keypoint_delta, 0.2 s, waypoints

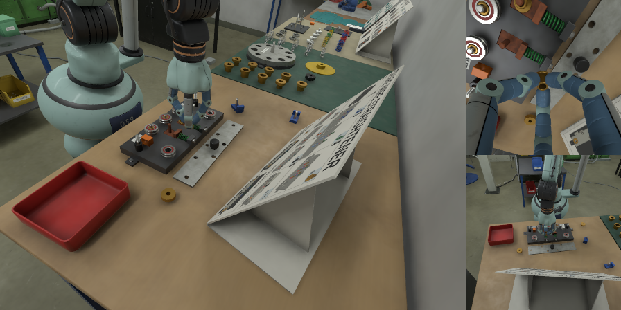R -62 334 462, 0 100 1, 89 1 -45, 9, tips 0 -13 146, 10 6 146, -11 6 147. Base. Camera 423, 8 68 73, 99 -12 0

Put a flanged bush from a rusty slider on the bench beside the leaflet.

R578508454508501495492501503t500503499i495498498m507496497 B500500500
